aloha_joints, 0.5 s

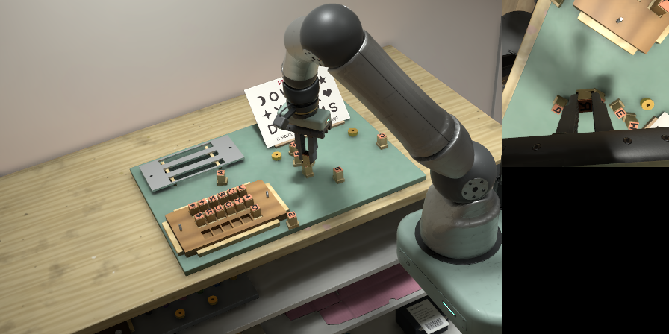R joints 14 34 -66 126 43 48 36, 183 -365 104, -1 0 -100, 59 -81 -1, 17. Torso joints 513. Base. Camera 726 836 1107, -25 -75 -61, -91 40 -12
[0.245, 0.590, -1.150, 2.204, 0.749, 0.830, 0.630, 0.15, 0.513, 0.000, 0.000, 0.000]

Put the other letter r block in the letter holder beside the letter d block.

[-0.025, 0.741, -1.199, 2.108, 0.885, 0.945, 1.274, 0.00, 0.513, 0.000, 0.000, 0.000]
